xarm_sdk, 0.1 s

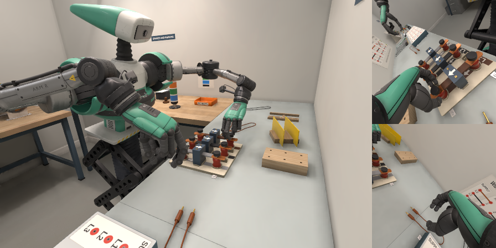R 462 -325 990, -1 0 -100, 94 35 -1, 32, tips 15 23 124, 24 71 125, 7 71 126, -10 40 66, -22 39 59. L 482 114 868, 0 0 -100, 18 98 0, 34, tips 15 -22 124, 24 -71 125, 7 -71 125, -10 -41 61, -22 -40 56. Base. Camera 701 -630 1216, -47 81 -36, 88 48 -6
right.set_servo_cartesian([462.2, -325.2, 989.6, -179.3, -0.2, 110.2])
right.set_gripper_position(285)
right.move_thumb(14.8, 23.4, 124.1)
right.move_index(24.2, 70.6, 125.0)
right.move_middle(6.6, 70.6, 125.7)
right.move_ring(-10.2, 40.3, 65.8)
right.move_little(-21.6, 38.7, 59.1)
left.set_servo_cartesian([482.0, 113.9, 867.9, 180.0, 0.0, 169.7])
left.set_gripper_position(299)
left.move_thumb(14.9, -22.3, 124.3)
left.move_index(24.2, -70.7, 125.5)
left.move_middle(6.5, -71.5, 125.4)
left.move_ring(-9.7, -40.9, 60.9)
left.move_little(-21.8, -39.6, 55.5)
base.move(0.0, 0.0, 0.0)

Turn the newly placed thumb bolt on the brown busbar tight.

right.set_servo_cartesian([462.1, -325.2, 989.5, -179.3, -0.2, 110.2])
right.set_gripper_position(287)
right.move_thumb(14.7, 22.8, 124.1)
right.move_ring(-10.3, 40.0, 66.1)
right.move_little(-20.8, 38.9, 58.6)
left.set_servo_cartesian([482.3, 113.8, 869.5, 180.0, 0.0, 187.2])
left.set_gripper_position(305)
left.move_thumb(15.0, -21.7, 124.3)
left.move_index(24.1, -70.8, 125.5)
left.move_middle(6.5, -72.0, 125.3)
left.move_ring(-9.8, -39.9, 65.9)
left.move_little(-20.8, -39.6, 59.5)
base.move(0.1, 0.0, 0.0)
